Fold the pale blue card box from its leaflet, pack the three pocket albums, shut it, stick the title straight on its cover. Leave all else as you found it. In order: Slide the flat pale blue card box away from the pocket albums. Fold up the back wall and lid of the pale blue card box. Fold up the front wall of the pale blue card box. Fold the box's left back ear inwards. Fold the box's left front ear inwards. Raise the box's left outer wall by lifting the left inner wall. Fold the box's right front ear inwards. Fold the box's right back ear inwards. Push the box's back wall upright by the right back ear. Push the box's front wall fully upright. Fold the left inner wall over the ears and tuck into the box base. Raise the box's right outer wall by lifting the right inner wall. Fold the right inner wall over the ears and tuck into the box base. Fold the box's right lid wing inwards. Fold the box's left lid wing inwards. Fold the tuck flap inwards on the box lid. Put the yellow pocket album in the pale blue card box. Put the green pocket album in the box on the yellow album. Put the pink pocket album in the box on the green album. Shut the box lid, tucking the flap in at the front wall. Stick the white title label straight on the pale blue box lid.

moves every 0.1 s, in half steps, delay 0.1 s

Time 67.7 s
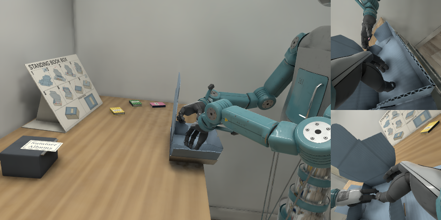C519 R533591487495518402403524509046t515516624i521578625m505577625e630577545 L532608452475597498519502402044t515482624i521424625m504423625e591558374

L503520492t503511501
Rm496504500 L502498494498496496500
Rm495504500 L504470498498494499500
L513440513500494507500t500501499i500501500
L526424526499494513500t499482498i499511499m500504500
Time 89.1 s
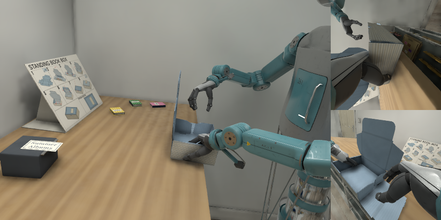C519 R546584507499585447403487480048t515516624i522578625m504578625e632560572 L526607435431572507497506400003t514457623i520440623m505438625e604558357

R507506511478530498500
R507506511479528499500
R506506509484522499500
hold
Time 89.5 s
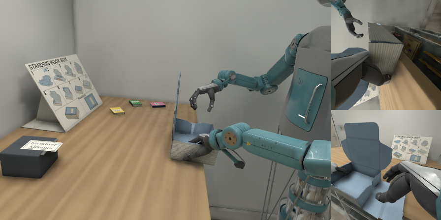C519 R547584509486574434401486505048t515516624i522578625m504578625e644565570 L526607435431572507497506400003t514457623i520440623m505438625e604558357

hold
hold
hold
R501500498
R502498497
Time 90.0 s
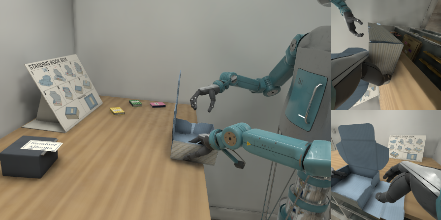C519 R548585509485573434401487508048t515516624i522578625m504578625e645565569 L526607435431572506497506400003t514457623i520440623m505438625e604558357

hold
hold
hold
L500500500500500500500
hold
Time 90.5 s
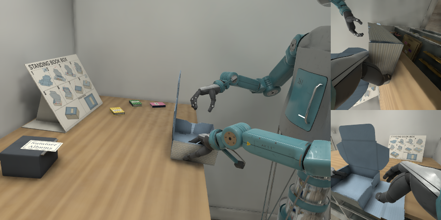C519 R548584509485573434401487508048t515516624i522578625m504578625e645565569 L526607435431572506497506400003t514457623i520440623m505438625e604558357

hold
R502500501
R503504502503502502500 Lt503478489i500512495m500508496
R510512506514504509500 Lt501494498i500503499m500502499
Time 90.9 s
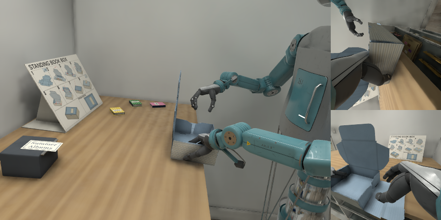C519 R548585509485573434401487508048t515516624i522578625m504578625e645565569 L526607435431572506497506400003t515457623i521440623m505438625e604558357

R516518512524508515500 L500500500t500501500i500499500m500499500
R519520514529510521500 L502496501499502502500t500501500i500499500m500499500
R519522514531510522500 L503490502t500501499i500498500m500498500
R519524514530508519500 L504484505t500501499i500498500m500498500
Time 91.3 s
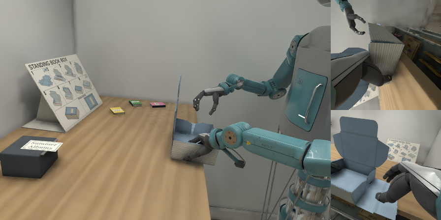C519 R551588512472581449404473511048t515516624i522578625m504578625e651568567 L526607435431572507496505400008t515460623i521438624m505436625e604558357

R520524513530508519500 L506478506499500497500t500510500i500491501m500493500
R519524514531510522500 L514468504498500492500t500522501i500485502m500488501
R519526514531510522500 L522458499498500485500t500522501i500483501m499486500
R520524513530508519500 L529448495499500478500t500515501i500489501m499491500
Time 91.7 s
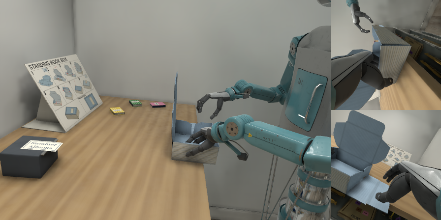C519 R554594516457585470410457509048t515516624i522578625m504578625e662572559 L529601436434575506496505400032t515474624i521426625m505427625e603557356

R520526513530508519500 L530442493499500476500i500496500m499497500
R516530515531510522500 L530446493498500477500i500501500
R515538514528510520500 L526454500498498477500i500503500
R511550509522508514500 L518472513501486477500
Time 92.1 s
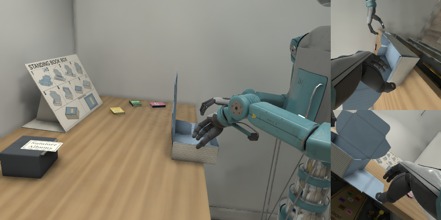C519 R558599520443582492418443503048t515516624i522578625m504578625e674576546 L535590435447585505497504400048t514484624i521420625m504422625e601551352

R498556506514504509500 L508488529503476476500
R481548504 L505496534503472476500
R466532505 L502496534502472478500
R457514504 L503500537501472477500
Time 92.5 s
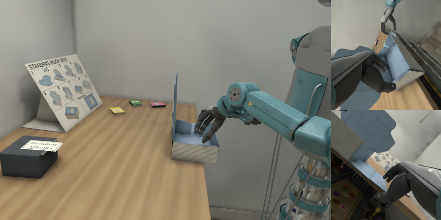C519 R556609522438579500421438500048t515516624i522578625m504578625e676578534 L538587440462593499515504401047t515484624i521422625m504422625e597551357

R458504502 L499514539501476477500
R475500503 L492542540502490482500
L485564535501504491500
L483572527499514497500
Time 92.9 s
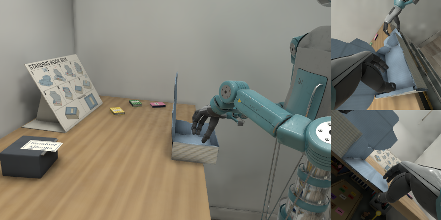C519 R549611522439579500421439500048t515516624i522578625m504578625e669581535 L538593448477597495527502404047t515484624i521422625m504422625e593555366

L483566520500516500500
L488554511502512501500
L495542504
L499536502
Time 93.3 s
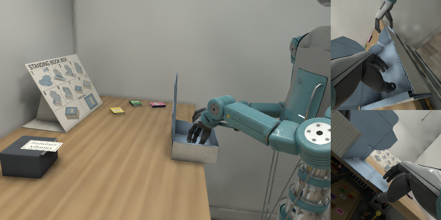C519 R549611522439579500421439500048t515516624i522578625m504578625e669581535 L535606452477597497518502402047t515484624i521422625m504422625e592558373

R500494500 L500530500
R498478499 L501524498
R497462498 Lt501499500
R495450497 Lt502498500
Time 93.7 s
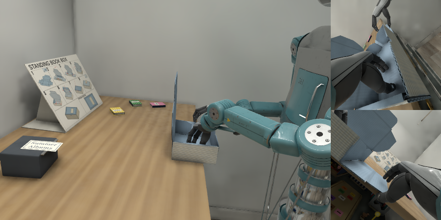C519 R550607522438579500421438501048t515515624i522578625m504578625e669580536 L535608453476597498518502402048t514486624i521424625m504422625e592559374

R495442492 L500524496498502499500i501497501
R493434484
R491428473t499502500 Lt502497501i501496501
R493430462
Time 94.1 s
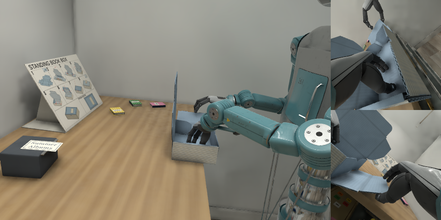C519 R549594520438579500421438500049t515514624i522578625m504578625e667580539 L534608453475597498517502402048t514486624i521424625m504422625e592559374

R493434451e469510485 Lt502496501
R491444443t500503500 Lt502496500i501495501
R491454435
R491462428e459514464
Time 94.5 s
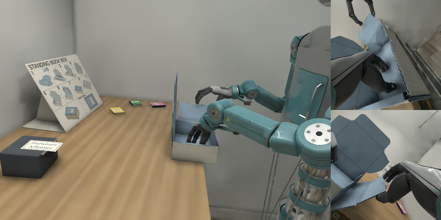C519 R548581509438579500421438501048t514515624i522578625m504578625e661582536 L534608453476597498517502402047t515485625i521424625m504422625e592559374

R490470425t501502500e450510478 Lt502496500i501495501
R490482423e450506482 Li501495501
R490494423t502501501e452504482 Li501494500
R491506428e458500488 Lt503495500
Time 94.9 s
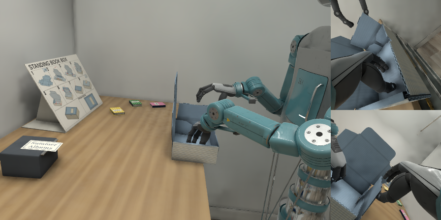C519 R546576493438579500421438501047t514516624i522578625m504578625e652584529 L534608452475597498517502402047t515485625i521424626m504422625e592559374

R493514451e466498502
R497508498t504501500e485496524
R500502540e503494544 Li501494501
R502498565t504500500e513488558
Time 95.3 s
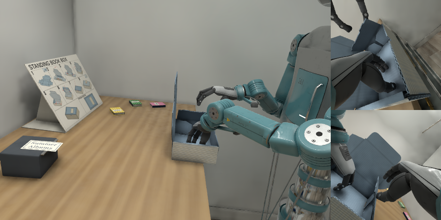C519 R546577487438579500421438500045t514518625i522578625m504578625e645584530 L534608452476597497517502402047t515484624i521423625m504422625e592559374

R503502570t503498500e519484564
R503512570
R503524570t501498499
R502530568t500498499 Li501494501
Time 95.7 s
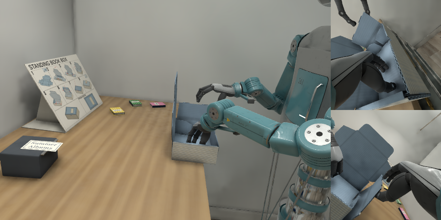C519 R547578501438579500421438500046t517517625i522578625m504578625e649581543 L534608452475597498517502401047t515484625i521423625m504422625e592559374

R510532563502500497500t499498499
R529528556502496489500t498499500
R545520545501494484500
R551512532500494481500 Li501493501
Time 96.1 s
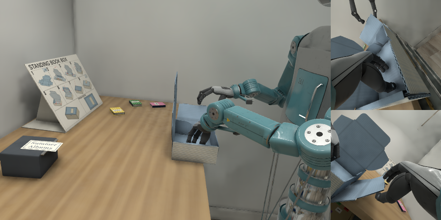C519 R552584514442582499418442498048t516515624i522578625m504578625e657575555 L534608452475597498517502401047t515484625i521423625m504422625e592559374

R542508519501496484500 Lt502496499
R522504509501498491500e507478530
R504502505500498496500e498490515
Re496498502 Lt502496500i501493500
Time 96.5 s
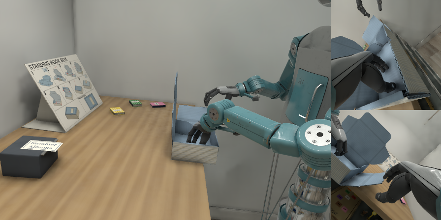C519 R560585517450586498414450496048t515515624i522578625m504578625e662568564 L534608452475597499517503401046t515484624i521423626m504422625e592559374

hold
hold
Re515518472 Li500493501
Re528532444 Lt502498501
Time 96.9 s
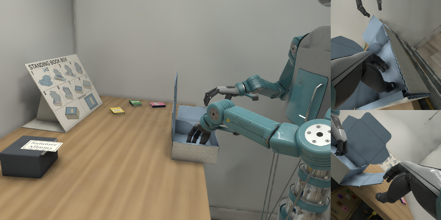C519 R560585518450587498414450495048t515515624i522578625m504578625e662568565 L534608452475597498517502402045t515482624i521423625m504422625e592559374

R498502499e531536432 Lt502499501
Re527532432 Li501492501
Re525528431
Re520524430 Lt502500500i501492500
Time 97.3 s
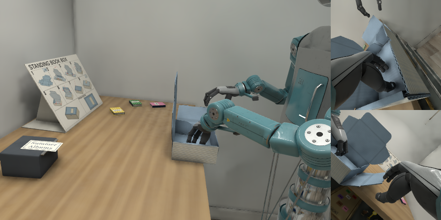C519 R560585517450587497413450495048t515515624i522578625m504578625e668574552 L534608452476597498517502401045t515482624i521423626m504422625e592559374

Re512518446
Lt502501500
hold
hold
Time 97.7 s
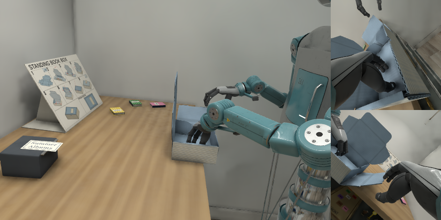C519 R560585517450587498413450495048t515515624i522578625m504578625e670578542 L534608452476597498517502401046t515483624i521422625m504422625e592559374

Lt502501501
R497502501
R500510512491498492500 Lt502502501
R505520527478494482500
R507524538473490476500
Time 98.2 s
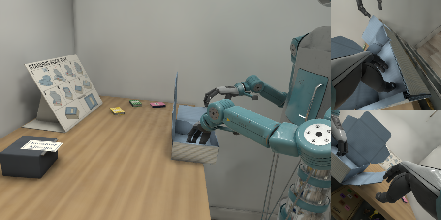C519 R561586519453588493412453497048t515515624i522578625m504578625e670578544 L534608452475597498517502401047t515483624i521420625m504422625e592559374

R509526539471488475500 Li501495501
R510526537472490473500 Lt502502500i501496501
R508526536472490473500
R489526533474490477500
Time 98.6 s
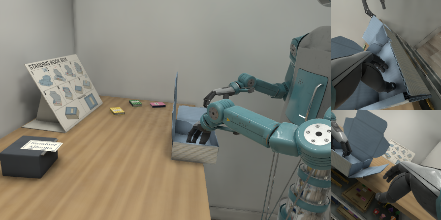C519 R564592526472592471405470498048t515515624i522578625m504578625e669569561 L534608453475597498517502401047t515484624i521421626m504422625e592559374

R463526529477492481500 Li500496500
R437518514485494486500 Li500497500
R418512498494498494500
R429506474 Li501497501
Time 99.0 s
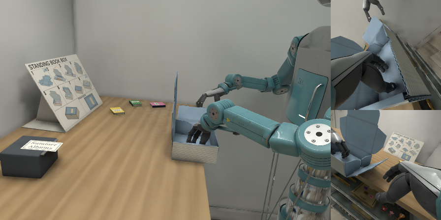C519 R556596530485589458402481496048t515515624i522578625m504578625e658562572 L534608453475597498517502401048t515484624i521421625m504422625e592559374

R453502454
R476486452503496502500 Li501498501
R487468456506492502500
R491462459510484504500 Lt502501501
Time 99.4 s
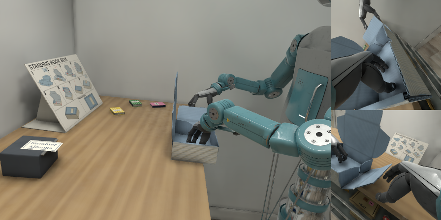C519 R547594522485590459402480494048t515515624i522578625m504578625e646567567 L534608453475597499517503401048t515484624i521421626m504422625e592559374

R493462455514478509500
R493464451517474511500i499499500 Li501498500
R493466448519470512500
R490474449519470512500
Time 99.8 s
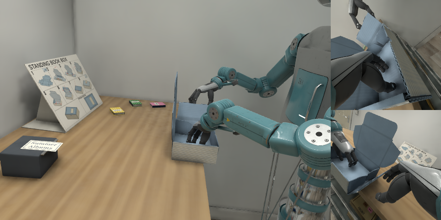C519 R546586512486593466406477476048t515515624i521578625m504578625e639566567 L534608453475597498517503401048t515484625i521421626m504422625e592559374

R490482451519470512500 Li501499500
R491490450518468513500
R490496451519468514500i501500500
R490500456518470513500
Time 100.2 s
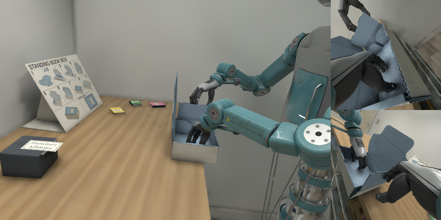C519 R544583502483596476417473451047t515515624i520577625m504578625e629565565 L534608453475597498517502402048t515484625i521421625m504422625e592559374

R489504458515470514500
R487512464508468517500
R485520472502466520500 Li501500500
R482528479499466521500i500503500
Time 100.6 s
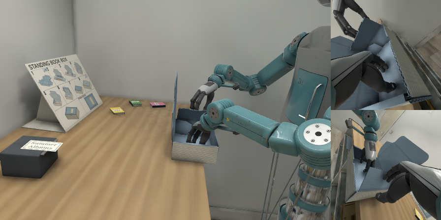C519 R542584494476595481434470431046t515515624i521575625m504578625e623564563 L534608453475597498517502402048t515484625i521421625m504422625e592559374

R480532483499468521500 Lt502500500
R481534486504468519500i500505500 Li500500501
R481534488509468520500
R483532489514470518500i501504501 Li500501501
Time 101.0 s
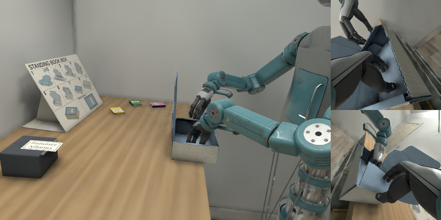C519 R538590490468591475457463418047t515515624i521577625m504578625e621563563 L534608453475597498517502402048t515485624i521422625m504422625e592559374

R485532493520474517500
R486532496525478520500
R489534498527482522500 Lt503499500i501500500
R490534501527488524500i500499500
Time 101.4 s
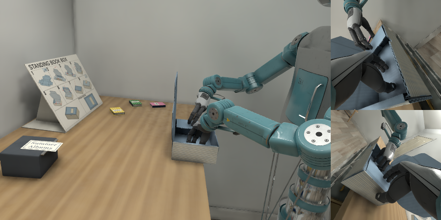C519 R535596489459589482479471407049t515515624i522581626m504578625e616562562 L534608453475597499517503401048t515485624i521422626m504422625e592559374

R492532505526492526500i499498500
R494532506525496528500i499497500 Li501501500
R495530508524500529500i499497500
R496520507516500520500i500496500
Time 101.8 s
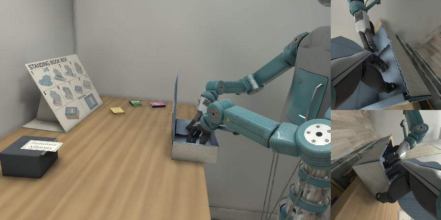C519 R534602491443582495488486402049t515515624i521580626m504578625e617563561 L534608453475597498517503401048t515485624i521421626m504422625e592559374

hold
Li501502500
Ri500497499
Ri500497499 Lt503499501
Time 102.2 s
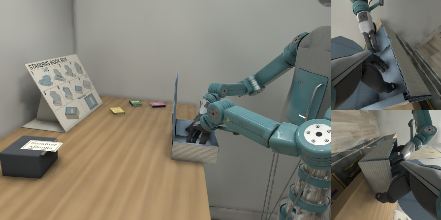C519 R534603491438578499489490401048t515515624i521579626m504578625e619564560 L534608453475597498517503402048t515485624i521421625m504422625e592559374

R496504502
Rt500502500i500498500m500499500 Li500503500
R496506502t500505500i500499500m500495500 Lt503498500
R494508501503502499500i500500501
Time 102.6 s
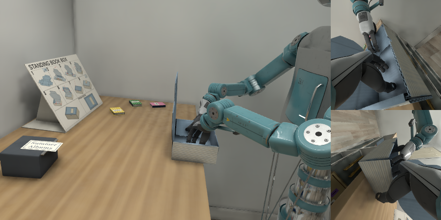C519 R534603491438578499489490401047t515516624i521579625m504577625e619564560 L534608453475597498517502402048t515484625i521422625m504422625e592559374

R493508500t500504500m500495500
R492508497503502499500t500504500m500501500
R493510500m500501500
R493510500503500499500t500503500i500500499
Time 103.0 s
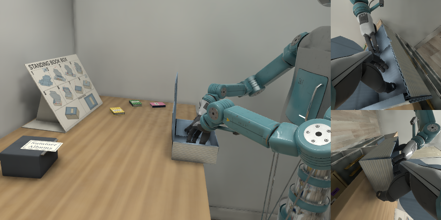C519 R533604491438578501488492401041t516521624i521580626m504574625e619565560 L534608453475597498517502401048t515485624i521422625m504422625e592559374

R493510500503500499500t500503500
R493510500504502498500t499503500 Li500504499
R493510500t499503500
R493508500503502499500t500503500
